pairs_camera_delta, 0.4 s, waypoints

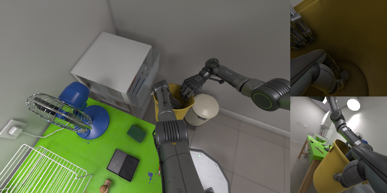R 252 18 804, -36 78 51, -72 12 -69, 0, tips 19 46 148, 24 66 149, 5 60 147, -15 59 145, -32 61 130. L 170 133 865, -15 82 56, -94 6 -33, 5, tips 18 -39 148, 18 -72 150, 8 -52 88, -12 -48 79, -26 -47 71. Camera 1542, -4 -42 -91

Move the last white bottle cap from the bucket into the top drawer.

R: position x=-4 y=-45 z=-3 rotation rx=+11.3 ry=-1.8 rz=-8.8 thumb thumb_x=+0 thumb_y=+31 thumb_z=-14 index index_x=+0 index_y=-18 index_z=-8 middle middle_x=+0 middle_y=+0 middle_z=+1 ring ring_x=+1 ring_y=-1 ring_z=-1 little little_x=-2 little_y=-2 little_z=-1 | L: position x=+12 y=-46 z=+21 rotation rx=+11.5 ry=-1.0 rz=-8.7 grip=+1 index index_x=+0 index_y=-2 index_z=+0 middle middle_x=+0 middle_y=+0 middle_z=+1 ring ring_x=+0 ring_y=+0 ring_z=+0 little little_x=+1 little_y=+0 little_z=+1
